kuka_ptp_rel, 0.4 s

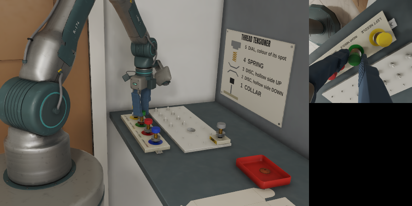R joints 8 32 108 -1 40 95, 550 -72 64, 0 -1 -100, 98 -20 0, 28. Torso joints 124. Base. Camera -550 -507 517, 89 32 -33, 34 -94 2

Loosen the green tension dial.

PTP_REL {A1 -0.99, A2 -0.55, A3 1.05, A4 0.40, A5 -0.53, A6 -49.88}
GRIP(0.1)
